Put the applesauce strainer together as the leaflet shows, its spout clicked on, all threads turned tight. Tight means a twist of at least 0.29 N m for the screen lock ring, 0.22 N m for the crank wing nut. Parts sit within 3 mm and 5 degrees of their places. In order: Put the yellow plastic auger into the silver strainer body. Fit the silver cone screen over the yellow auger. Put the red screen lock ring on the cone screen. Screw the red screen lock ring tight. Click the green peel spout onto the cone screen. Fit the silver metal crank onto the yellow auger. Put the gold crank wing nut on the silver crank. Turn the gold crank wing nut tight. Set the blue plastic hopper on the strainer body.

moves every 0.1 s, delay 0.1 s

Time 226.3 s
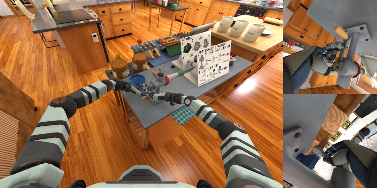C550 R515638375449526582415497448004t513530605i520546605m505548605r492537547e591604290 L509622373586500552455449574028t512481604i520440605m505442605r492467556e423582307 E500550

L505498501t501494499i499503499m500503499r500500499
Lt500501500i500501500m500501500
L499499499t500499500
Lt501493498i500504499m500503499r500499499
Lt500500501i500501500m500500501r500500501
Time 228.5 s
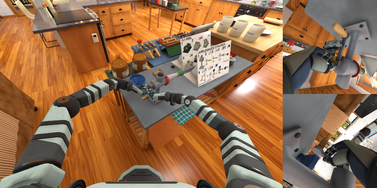C550 R515638375449526582415497448004t513531605i520546605m506548605r492537547e591604291 L511621374586499552455449574006t513471604i521451605m504453605r492466550e426582308 E500550

L500500499528499517500i497514494m500511493r500499498
L500500499533499519500t502477490i497513494m500511494
L499500499535500521500
L499500499534500522500i496513494m501507496r500499499
L499500499534499521500
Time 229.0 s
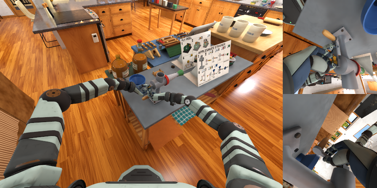C550 R515638375449526582415497448004t513531605i520546605m506548605r492537547e591604291 L511621374586499552477410536003t512471604i521452605m503457603r492465548e422570308 E500550

L499500499534499521500
L499499499532500519500t503475488i496516493r499499499
L499499499528500517500t503472486i495518492m501507496
L499499500523499514500t502476489i495517493m501506497
L499499500519499511500t503478490i493514493m501505497
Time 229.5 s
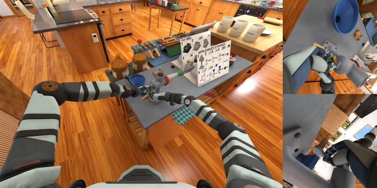C550 R515638375449526582415497448004t513531605i520547605m506548605r492537547e591604291 L511621374586500552513403478003t512470603i524452605m504457603r491464547e424562308 E500550

L499498500512500507500t504477490i494515493m500506497
L499499500505500503500t502474487i498521490
Lt502471485i497522490m500507496
Lt503469483i494522489m499508495
Lm499508496
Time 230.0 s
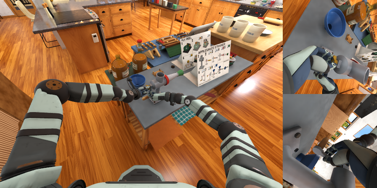C550 R515638375449526582415497448004t513531605i520547605m506548605r492537547e591604291 L511622374585500552524412460004t513470604i521450606m505457603r491464547e426561309 E500550

hold
L500499499500500499500t503476489i498519492m502505497
L500499499501500500500t503475488
L500499499507500503500t503472486i498521490m500506496
L499499499513500507500t503469483i498523489m499507496
